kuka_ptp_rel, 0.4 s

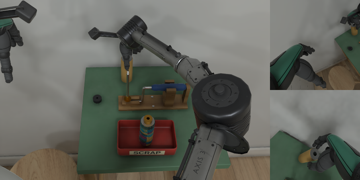R joints 116 41 -115 71 79 -51 46, 711 -273 95, 0 -1 -100, 99 -14 0, 52, tips 15 13 124, 24 80 126, 6 80 125, -10 40 66, -21 39 60. L joints 118 25 -76 99 73 -98 71, 522 7 295, 0 0 -100, -100 0 0, 96, tips 15 12 123, 21 -106 124, 4 -106 125, -13 -107 122, -28 -104 102. Torso joints 184. Base. Camera 47 -195 708, 65 -11 -75, -13 -99 3

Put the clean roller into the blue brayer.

R: PTP_REL {A1 -0.28, A2 -0.07, A3 0.00, A4 -0.17, A5 -0.09, A6 0.22, A7 0.03}
R: GRIP(39.0)
R: SET_thumb({thumb_x 0.0, thumb_y 8.7, thumb_z 0.0})
R: SET_index({index_x 0.0, index_y -8.7, index_z 0.0})
R: SET_middle({middle_x 0.0, middle_y -7.6, middle_z -0.1})
L: PTP_REL {A1 -0.01, A2 -0.05, A3 -0.03, A4 -0.08, A5 -0.02, A6 0.03, A7 -0.03}
